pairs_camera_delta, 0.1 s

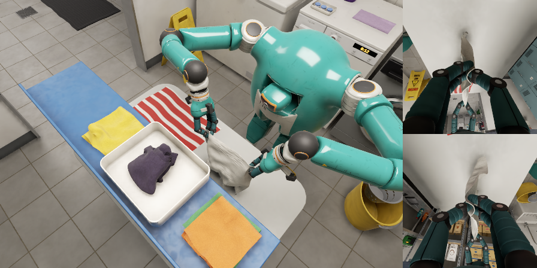R 20 -1 907, 16 81 57, 72 -49 49, 0, tips 0 -2 145, 12 4 147, -12 6 147. L 168 119 832, -37 39 84, -65 54 -54, 0, tips 0 0 144, 12 -1 146, -12 -6 148. Base. Camera 1809, 2 -55 -83

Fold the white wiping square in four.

R: position x=-9 y=+15 z=+5 rotation rx=-0.1 ry=+0.0 rz=+0.1 thumb thumb_x=+0 thumb_y=+30 thumb_z=-22 index index_x=+0 index_y=-27 index_z=-16 middle middle_x=+0 middle_y=-26 middle_z=-15 | L: position x=-9 y=+15 z=+5 rotation rx=-0.1 ry=+0.0 rz=+0.0 thumb thumb_x=+0 thumb_y=-28 thumb_z=-21 index index_x=+0 index_y=+22 index_z=-14 middle middle_x=+0 middle_y=+29 middle_z=-18 | base forward=+0 left=+0 turn_left=+0.0
